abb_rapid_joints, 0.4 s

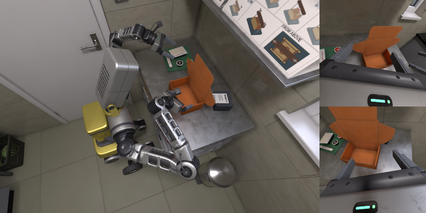R joints 107 43 -61 134 -107 97 67, 397 -99 250, 80 21 -56, 31 -95 8, 110. L joints 116 61 -68 115 -89 70 35, 457 172 337, 77 -44 -47, -48 -88 5, 110. Torso joints 277. Base. Camera 129 -431 933, 18 43 -88, 93 -38 0
T_ROB_R: MoveAbsJ [107.0,42.8,-61.2,134.1,-107.3,97.0,67.5], vmax, fine, tool0;
T_ROB_R: g_MoveTo 110.0;
T_ROB_L: MoveAbsJ [115.9,61.1,-67.6,114.6,-89.2,70.1,35.3], vmax, fine, tool0;
T_ROB_L: g_MoveTo 110.0;
Set_torso [276.9];
Set_base [0.0,0.0,0.0];

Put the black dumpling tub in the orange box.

T_ROB_R: MoveAbsJ [97.2,53.1,-57.6,125.7,-100.5,81.3,39.7], vmax, fine, tool0;
T_ROB_R: g_MoveTo 62.5;
T_ROB_L: MoveAbsJ [112.8,63.2,-69.9,110.0,-88.3,73.7,30.8], vmax, fine, tool0;
